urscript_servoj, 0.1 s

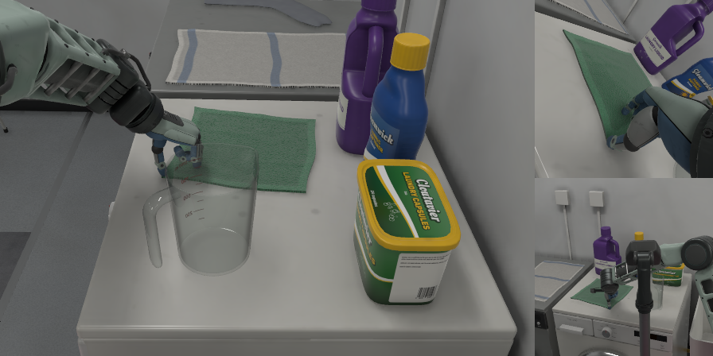R joints -47 24 32 102 -61 49 91, 532 532 865, 2 0 -100, 92 39 2, 27, tips 13 12 105, 12 66 105, 5 37 62, -8 34 55, -18 33 50. Camera 638 -274 1420, 4 81 -58, 100 -2 3
servoj([-0.8277, 0.4133, 0.5628, 1.7786, -1.0605, 0.8629, 1.5804])
rq_move(170)
set_thumb([0.013, 0.012, 0.105])
set_index([0.012, 0.066, 0.105])
set_middle([0.005, 0.037, 0.062])
set_ring([-0.008, 0.034, 0.055])
set_little([-0.018, 0.033, 0.050])

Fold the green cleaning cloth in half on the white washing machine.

servoj([-0.8308, 0.4166, 0.5595, 1.7838, -1.0675, 0.8585, 1.5899])
set_index([0.012, 0.067, 0.105])
set_ring([-0.009, 0.035, 0.055])
set_little([-0.018, 0.033, 0.051])
